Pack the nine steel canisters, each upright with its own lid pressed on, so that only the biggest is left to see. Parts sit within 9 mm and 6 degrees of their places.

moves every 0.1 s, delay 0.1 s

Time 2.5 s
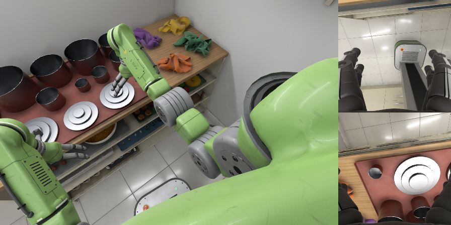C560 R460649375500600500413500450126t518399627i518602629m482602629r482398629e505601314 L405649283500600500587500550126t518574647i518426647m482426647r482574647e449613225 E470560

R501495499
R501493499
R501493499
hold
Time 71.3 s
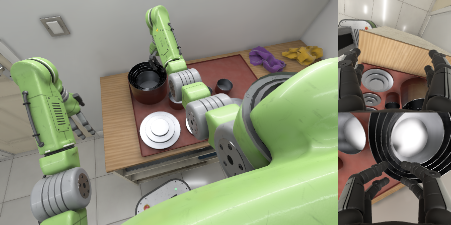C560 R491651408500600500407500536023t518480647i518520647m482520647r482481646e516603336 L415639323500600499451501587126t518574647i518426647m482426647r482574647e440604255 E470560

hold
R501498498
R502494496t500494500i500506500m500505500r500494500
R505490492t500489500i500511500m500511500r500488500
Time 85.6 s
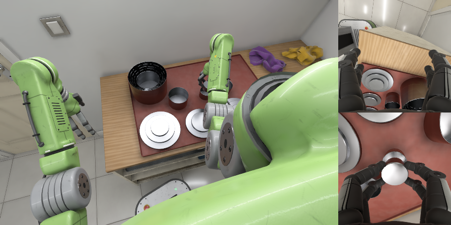C560 R555667391500600500407500536034t520476646i518526645m482527646r482473645e545622316 L415639323500600500451500587126t518574647i518426647m482426647r482574647e439604256 E470560

hold
hold
R500502498501500500500
R499506497502500500500
R499512496502500500500
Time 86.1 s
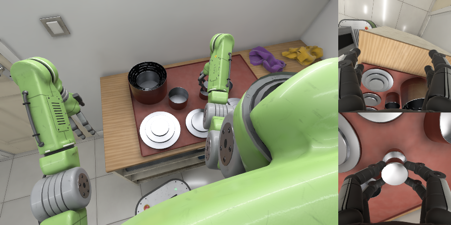C560 R555667391500600501407500536034t520476646i518526645m482527646r482473645e545623316 L415639324500600499451500587126t518574647i518426647m482426647r482574647e439604256 E470560

R499516497
R500516498
R500512499
R499509499
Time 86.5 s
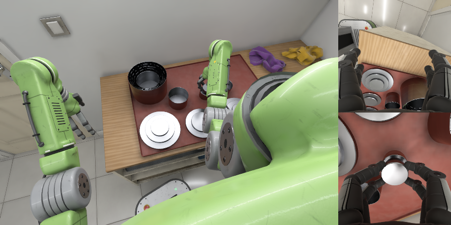C560 R555673390500600503407499536034t520476646i518526645m482527646r482473645e544626314 L415639324500600500451500587126t518574647i518426647m482426647r482574647e439604256 E470560

R499506499501500499500
hold
hold
hold
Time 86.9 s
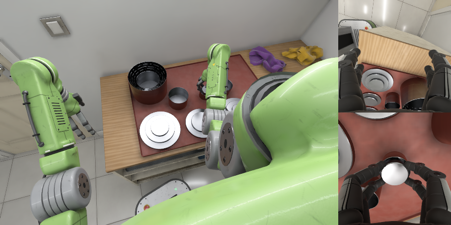C560 R555676390501600503407500536034t520476646i518526645m482527646r482473645e544627313 L415639324500600500451500587126t518574647i518426647m482426647r482574647e439604256 E470560

R500499498
hold
R500499498
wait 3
Rt500484500i500510500m500510500r500490500
Rt500483500m500511501r500489501
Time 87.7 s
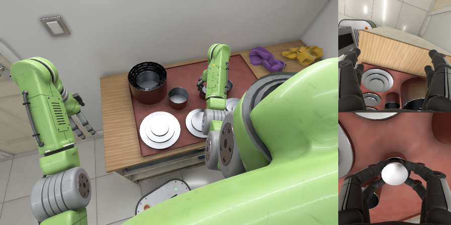C560 R555677390501600503407500536036t520474646i518526645m482528646r482472646e544627313 L415639324500600500451500587126t518574647i518426647m482426647r482574647e439604256 E470560

Rt500482500i500511501m500512501r500489501
Ri500512500m500511500r500489500
Rt499500501i500506501m500503500r500497500
Rt499505501i500501501m500499500r500501500
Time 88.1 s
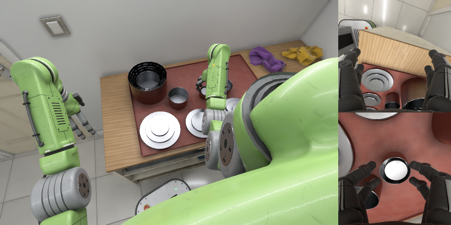C560 R555676390501600503407500536066t520457646i518539646m482540646r482460646e544627313 L415639324500600500451500587126t518574647i518426647m482426647r482574647e439604256 E470560

hold
Rt499503500
hold
Ri500499500
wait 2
R500494498t500494500i500506500m500505500r500495500
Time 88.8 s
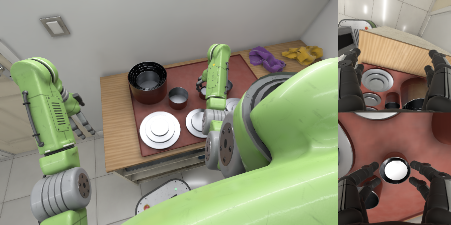C560 R555676390501600503407500536059t518462647i518538647m482538646r482462646e544627313 L415639324500600500451500587126t518574647i518426647m482426647r482574647e439604256 E470560

R502488496t500488500i500511500m500511500r500489500
R512486490t500486500i500514500m500513500r500487500
R522488483499500501500t500491500m500510500r500490500
R532495475
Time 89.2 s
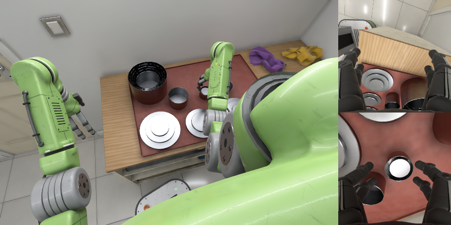C560 R560672386501600503407499536086t518449647i518551647m482550647r482450647e546627310 L415639323500600499451501587126t518574647i518426647m482426647r482574647e440604256 E470560

R539500471
R541504469499500500500
R542504470
R541505470498500500500
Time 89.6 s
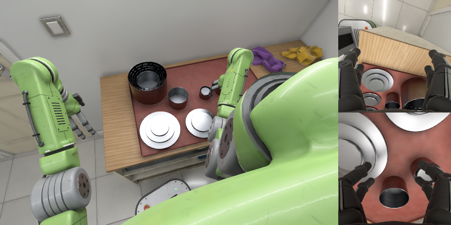C560 R577673374500600502407499536088t518448647i518552647m482552647r482448647e551629303 L415639324500600500451500587126t518574647i518426647m482426647r482574647e439604256 E470560

R540504470
R537504472
R532503477
R522502483
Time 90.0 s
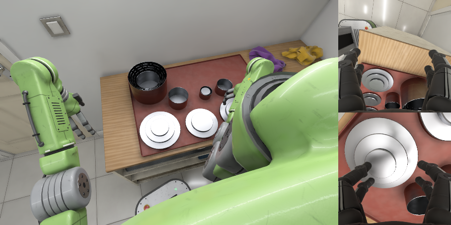C560 R593675363499600501407499536088t518448647i518552647m482552647r482448647e555630298 L415639324500600500451500587126t518574647i518426647m482426647r482574647e439604256 E470560

R513501489499501500500
R506500495
hold
hold
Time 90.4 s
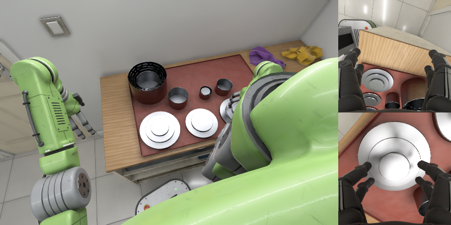C560 R597676361499600500407499537088t518448647i518552647m482552647r482448647e556630297 L415639324500600500451500587126t518574647i518426647m482426647r482574647e439604256 E470560

hold
hold
R499501498500500499500t500508500i500496500m500495500r500505500
R500505498
R500510499t500506500i500496500m500495500r500505500
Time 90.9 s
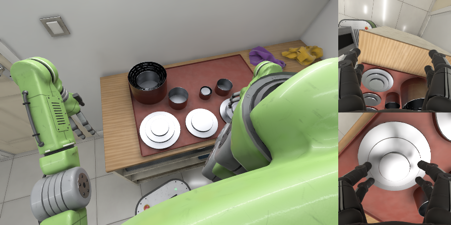C560 R597676361500600500407500537086t518450647i518552647m482551647r482449646e556630297 L415639324500600500451500587126t518574647i518426647m482426647r482574647e439604256 E470560

R500512499t500501500i500496500m500495500r500505500
R499511499t500499500i500495500m500495500r500505500
R499508499t500499500m500495500r500505500
Rt500501500i500495500m500495500r500505500
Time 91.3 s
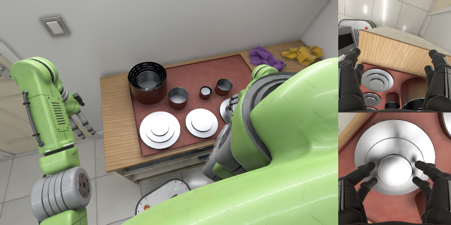C560 R596681361500600500407500537075t518455647i518546647m482544647r482456646e556632296 L415639324500600500451500587126t518574647i518426647m482426647r482574647e439604256 E470560

R500500498t500503500i500495500m500495500r500505500
Rt500504500i500495500m500495500r500505500
Rt500505500i500495500m500495500r500505500
Rt500505500i500495500m500501500r500499500
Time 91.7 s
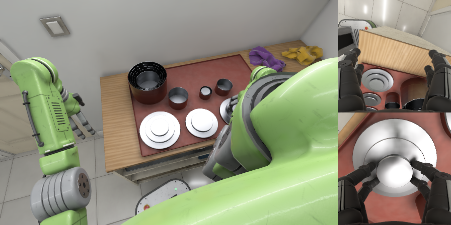C560 R597682361500600500407500537068t518457647i518541647m482540647r482460647e556632296 L415639324500600500451500587126t518574647i518426647m482426647r482574647e439604256 E470560

Rt500505500i500500499m500501500
Rt500503499i500494499m500493499r500507499
Rt500507499i500487498m500484498r500514498
Rt500511498i500480497m500479496r500519497
Ri500482497m500481497
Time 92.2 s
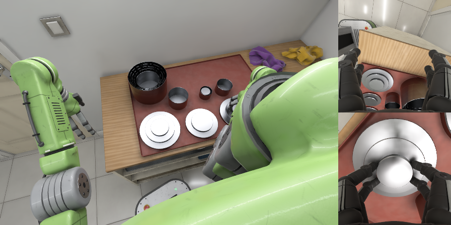C560 R597682361500600500407500537062t519460647i518538646m482538646r482461646e556632296 L415639324500600500451500587126t518574647i518426647m482426647r482574647e439604256 E470560

R500498499t500512498m500483497
R500493499i500484497
R498485500
R493475504
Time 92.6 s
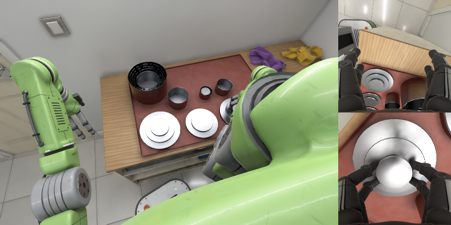C560 R597680361500600500407500537061t519461646i518538646m482537646r482461646e556631297 L415639324500600499451500587126t518574647i518426647m482426647r482574647e439604256 E470560

R486468509501499499500
R473474518503499499500e492491508
R462486526505500498500e487497508
R456496531505500498500e485502508
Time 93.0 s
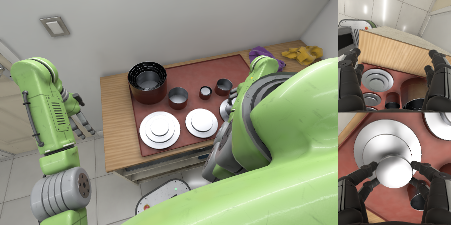C560 R590671365501600502407500536061t519461646i518538646m482537646r482461646e554628299 L415639324500600499451500587126t518574647i518426647m482426647r482574647e439604256 E470560

R455500532505500498500e486503508
R456501532506500498500
R457502531506500499500
R460501528505500499500
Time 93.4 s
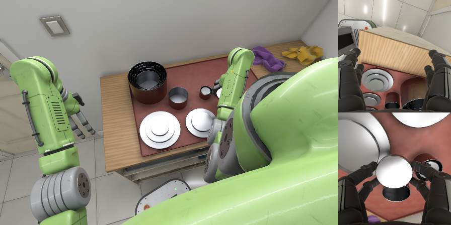C560 R570670381505599510407501537061t519461646i518538646m482537646r482461646e547629304 L415639324500600499451501587126t518574647i518426647m482426647r482574647e439603256 E470560

R464501524505500499500
R474501517
R484500510502500500500
R493499504
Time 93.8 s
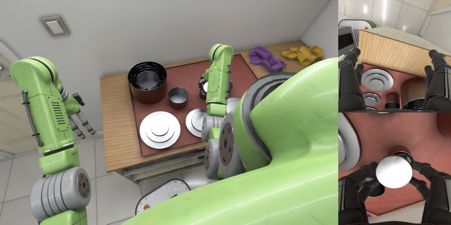C560 R557671390507599515407501537061t519461646i518538646m482537646r482461646e543629307 L415639324500600500451500587126t518574647i518426647m482426647r482574647e439603256 E470560

R498499500501500500500
hold
hold
hold
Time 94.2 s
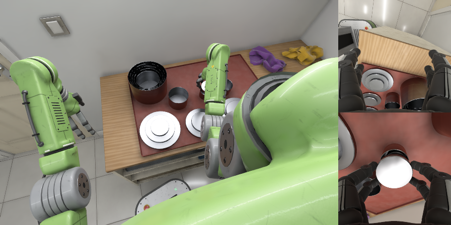C560 R555671392507599516407501537061t519461646i518538646m482537646r482461646e543629308 L415639324500600500451500587126t518574647i518426647m482426647r482574647e439603256 E470560

R498502494
R496506490501500501500
R497508492
R499507496
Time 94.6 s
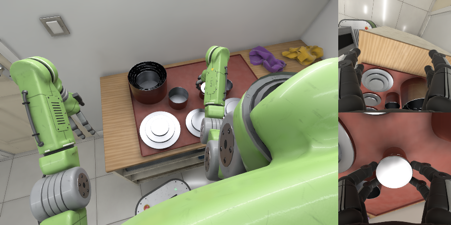C560 R555673390506598516407500537061t519461646i518538646m482537646r482461646e542630305 L415639324500600499451501587126t518574647i518426647m482426647r482574647e439603256 E470560

R500507498
R499506499
R500503500
R501501501
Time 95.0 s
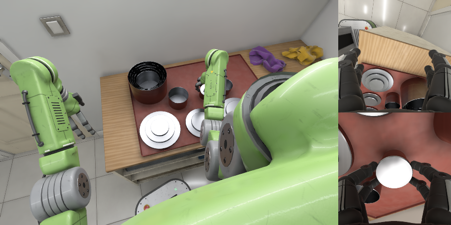C560 R554676390506598516407499537061t519461646i518538646m482537646r482461646e542631304 L415639324500600499451500587126t518574647i518426647m482426647r482574647e439603256 E470560

R501500502
R501501502499500500500
R501501502497500501500
R501502501494500502500
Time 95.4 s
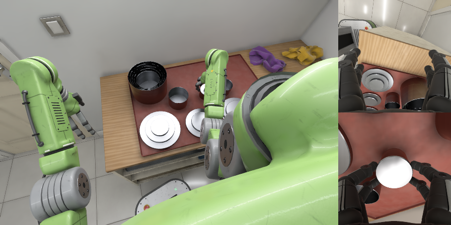C560 R555677391505599514407500537061t519461646i518538646m482537646r482461646e543630307 L415639324500600500451500587126t518574647i518426647m482426647r482574647e439603256 E470560

R501502502492500503500
R501502502492500503500
R501501501493500503500
R501501500495500502500
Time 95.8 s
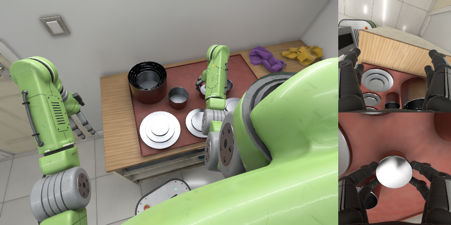C560 R555678392502600504407500537061t519461646i518538646m482537646r482461646e544627312 L415639324500600500451500587126t518574647i518426647m482426647r482574647e439603256 E470560

R500500499497500501500
R499500498
R499500498
hold
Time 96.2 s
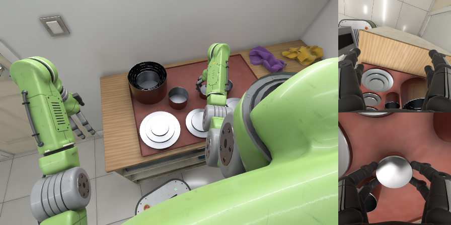C560 R555679392500600500407500537061t519461646i518538646m482537646r482461646e545625315 L415639324500600500451500587126t518574647i518426647m482426647r482574647e439603256 E470560

hold
Ri501484497m501483497r501518497
Rt499514498i501480496m501479496r501522496
Rt499523495i501468492m501467491r501534491
Rt499526493i501464489m501463488r501538488
R500503498i501464489m501463488r501538488
R500506497t500525494i501464489m501463489r501537489
R499508497i501464489m501463489r501537489
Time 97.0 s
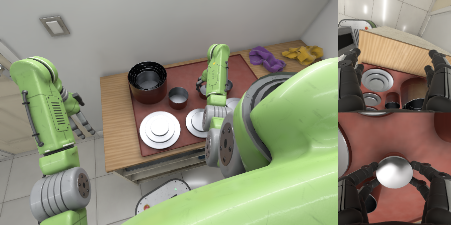C560 R555679392500600500407500537059t519462646i518537646m482537646r482462646e545625315 L415639324500600500451500587126t518574647i518426647m482426647r482574647e439603256 E470560

R499512496i501464489m501463489r501537489
R499515495
R499518495
hold
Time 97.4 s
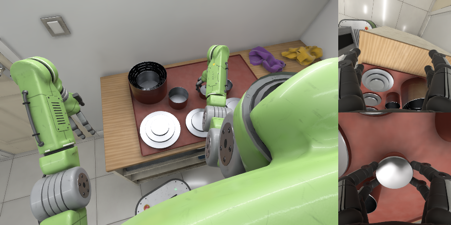C560 R556680393501600502407500537059t519462646i518537646m482537646r482462646e545626316 L415639324500600500451500587126t518574647i518426647m482426647r482574647e440604257 E470560

R499517495
hold
hold
R500510496
R500503497
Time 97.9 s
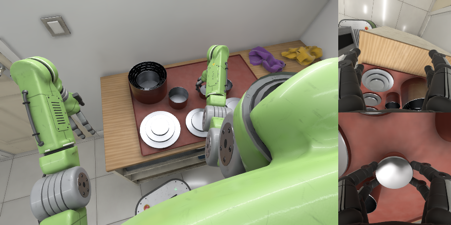C560 R556680393501600501407500537059t519462646i518537646m482537646r482462646e545625317 L415639324500600500451500587126t518574647i518426647m482426647r482574647e439604257 E470560

R500499498
R500495499
R500489498
R500482498
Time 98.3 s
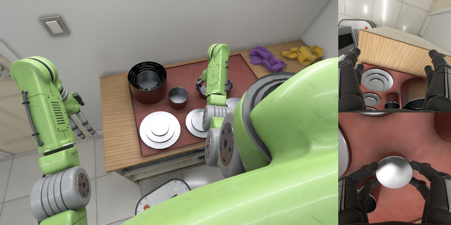C560 R555678391500600500407500537059t519462646i518537646m482537646r482462646e545625315 L415638323500600499451501587126t518574647i518426647m482426647r482574647e439603255 E470560

R502471498
R505461501
R515455505
R526456508
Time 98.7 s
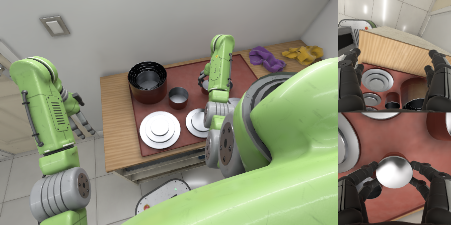C560 R557666392500600500407500537059t519462646i518537646m482537646r482462646e545622317 L415638324500600500451500587126t518574647i518426647m482426647r482574647e439603256 E470560

R539468511
R546482513
R545496513
R538505511
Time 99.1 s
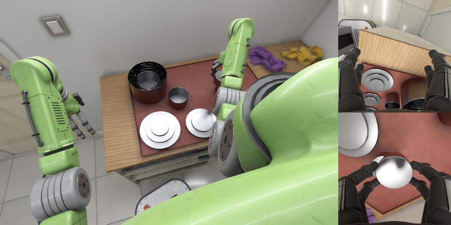C560 R574655398500600500407500537059t519462646i518537646m482537646r482462646e553612324 L415638324500600500451500587126t518574647i518426647m482426647r482574647e439603256 E470560

R523510506
R508511501
R500507498
hold
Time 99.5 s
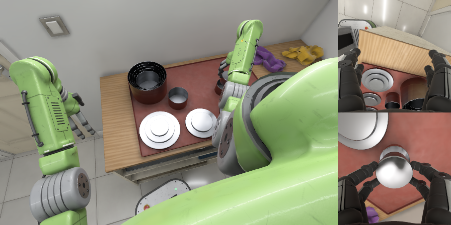C560 R582660400500600500407500537059t519462646i518537646m482537646r482462646e558610328 L415638323500600500451500587126t518574647i518426647m482426647r482574647e439603255 E470560

hold
R500499499
hold
hold
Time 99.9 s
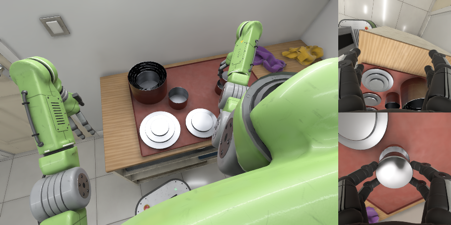C560 R582660400500600500407500537059t519462646i518537646m482537646r482462646e558610328 L415639323500600500451500587126t518574647i518426647m482426647r482574647e439603256 E470560

R500503496
R500508495501501500500
R500516496
R499522497
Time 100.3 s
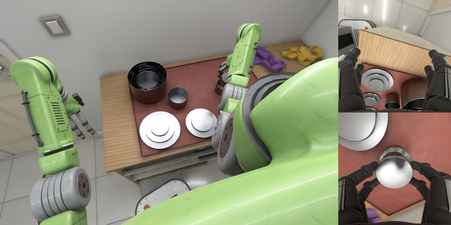C560 R583664400500600501407500538059t519462646i518537646m482537646r482462646e558612326 L415639323500600500451500587126t518574647i518426647m482426647r482574647e439603256 E470560

R499522498
R500517499
R500511499
R499507498500500500500
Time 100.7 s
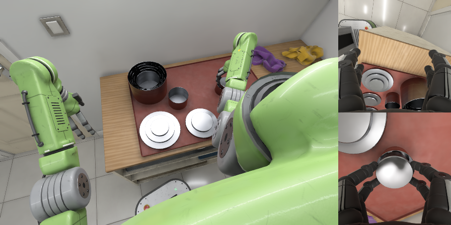C560 R583672399500600500407500538059t519462646i518537646m482537646r482462646e558615326 L415639323500600499451500587126t518574647i518426647m482426647r482574647e439603255 E470560

R499503498
hold
hold
Rt500501500i500489499m500488499r500513499
Rt500480499i500514500m500514500r500486500
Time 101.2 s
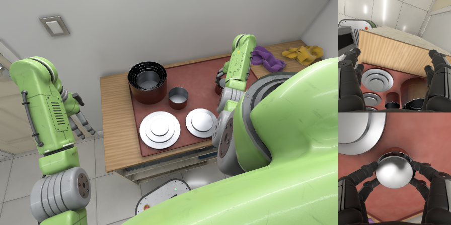C560 R582673400500600500407500537060t519461646i518537646m482537646r482462646e558615326 L415639323500600500451500587126t518574647i518426647m482426647r482574647e439603256 E470560

Rt500476498r500486500
Rt500477497i500514500m500514500r500486499
Rt500499500i500510499m500509499
Rt499510502i500502500m500502500r500499500
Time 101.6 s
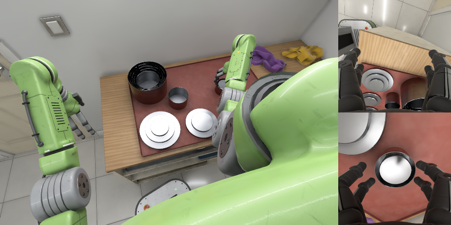C560 R582673400500600500407500537097t519437644i518551646m482550646r482448646e558615326 L415639323500600500451500587126t518574647i518426647m482426647r482574647e439603256 E470560

Rt499512502i500498500m500498500r500503500
Rt499507501r500504501
hold
hold
R499493498t500493500i500507500m500507500r500493500
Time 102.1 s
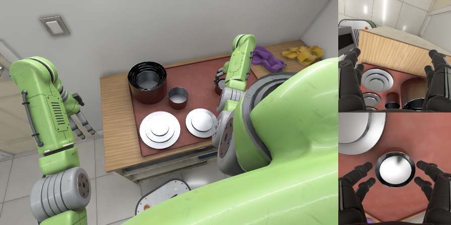C560 R582673400500600500407500537084t518450646i518550646m482550646r482450647e558615326 L415639323500600500451500587126t518574647i518426647m482426647r482574647e439603256 E470560

R497485496t500487500i500512500m500513500r500487500
R487479489i500512500r500488500
R475477482
R464484474t500497500m500503500
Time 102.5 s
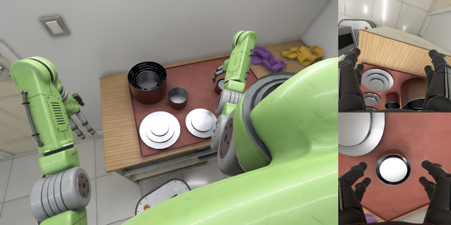C560 R577666396500600501407500537109t518438646i518562646m482562646r482438647e554617322 L415639323500600499451501587126t518574647i518426647m482426647r482574647e439603255 E470560

R456494468t500499500
R452500466
R452501466
R453501466
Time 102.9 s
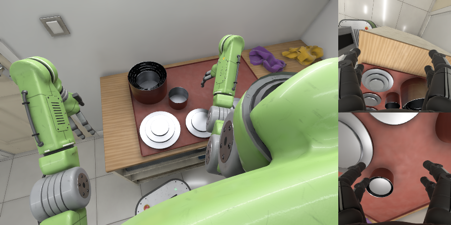C560 R561665385501600501407500537110t518436646i518563646m482563646r482437647e548623313 L415639324500600499451501587126t518574647i518426647m482426647r482574647e439603256 E470560

R453501466
R452501466
R452501465
R452501465
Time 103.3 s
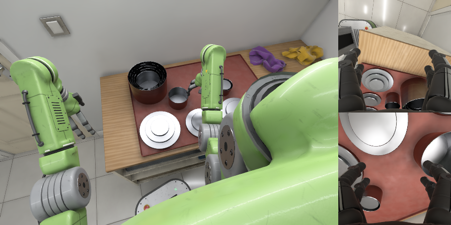C560 R538665369501600501407500537110t518437646i518563646m482563646r482437647e538628295 L415639324500600499451501587126t518574647i518426647m482426647r482574647e439603256 E470560

R452501466
R452501466
R452501466
R453501466
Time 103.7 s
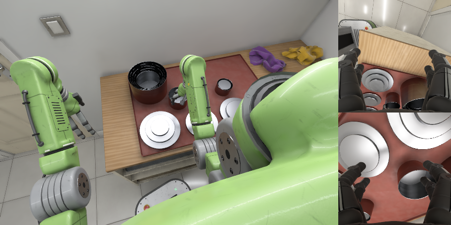C560 R521665357501600501407500537110t518437646i518563646m482563646r482437647e535630287 L415639324500600499451501587126t518574647i518426647m482426647r482574647e439603256 E470560

R453501466
R452501466
R454503467
R460512471
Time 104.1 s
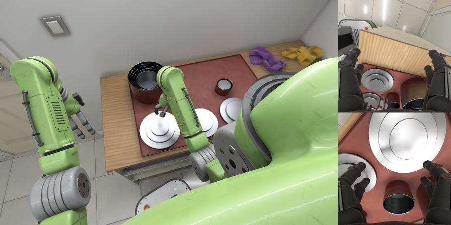C560 R498666342501600501407500538110t518437646i518563646m482563646r482437647e533632278 L415639324500600499451500587126t518574647i518426647m482426647r482574647e439603256 E470560

R470521477
R482522487
R493517495
R499509498
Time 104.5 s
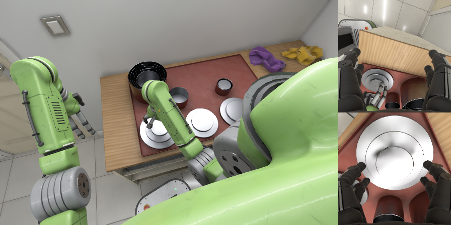C560 R490674336501600501407500538110t518437646i518563646m482563646r482437647e533638277 L415639324500600500451500587126t518574647i518426647m482426647r482574647e440603256 E470560

Re503480496
hold
hold
R501502499t500506500i500494500m500494500r500504500
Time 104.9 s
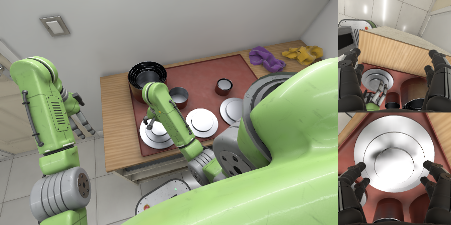C560 R490675335500600500407500537110t518437646i518563646m482563646r482437647e533638277 L415639324500600500451500587126t518574647i518426647m482426647r482574647e439603256 E470560

R501506500499500500500
R501511500m500495500r500504500
R501514500t500502500i500494500m500494500r500504500
R501512499i500494500m500494500r500504500
